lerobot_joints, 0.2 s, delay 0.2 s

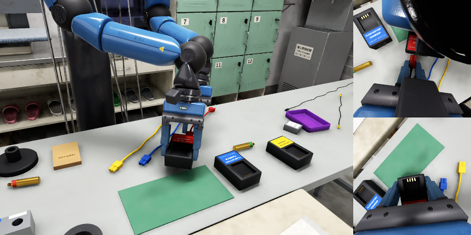R joints -38 22 61 -24 -80 -94, 523 16 860, 29 -28 -91, -70 -71 0, 65. L joints -8 -9 97 18 -66 -40, 448 102 859, 34 -33 -88, -70 -72 0, 19. Torso joints 803. Base. Camera 927 -276 1225, -72 50 -48, 55 83 3
{"right_j1.pos": -37.9, "right_j2.pos": 21.8, "right_j3.pos": 60.6, "right_j4.pos": -24.1, "right_j5.pos": -79.7, "right_j6.pos": -93.8, "right_grip.pos": 69, "left_j1.pos": -8.0, "left_j2.pos": -9.2, "left_j3.pos": 97.4, "left_j4.pos": 17.7, "left_j5.pos": -65.9, "left_j6.pos": -40.4, "left_grip.pos": 20, "t1.pos": 803.1, "forward.pos": 0.0, "left.pos": 0.0, "turn_left.pos": 0.0}

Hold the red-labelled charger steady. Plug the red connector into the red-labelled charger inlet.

{"right_j1.pos": -37.9, "right_j2.pos": 21.7, "right_j3.pos": 60.6, "right_j4.pos": -24.0, "right_j5.pos": -79.8, "right_j6.pos": -93.9, "right_grip.pos": 58, "left_j1.pos": -9.3, "left_j2.pos": -9.9, "left_j3.pos": 98.1, "left_j4.pos": 17.2, "left_j5.pos": -65.5, "left_j6.pos": -39.0, "left_grip.pos": 0, "t1.pos": 803.1, "forward.pos": -0.1, "left.pos": 0.1, "turn_left.pos": 0.0}
